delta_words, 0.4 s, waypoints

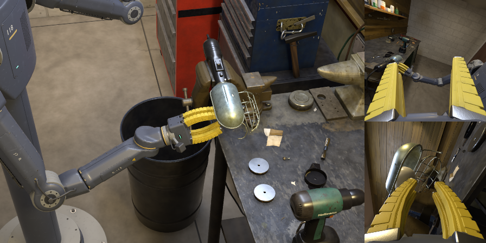R 132 1188 1251, 95 -28 14, 30 95 -10, 39. L -173 813 1573, 30 7 -95, -86 -41 -30, 110. Camera 1279, 1 69 72, 100 -2 0

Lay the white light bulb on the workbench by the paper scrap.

R left 6 up 9 near 8 tipnear 17 cw 6 tipright 17 open 27 L right 0
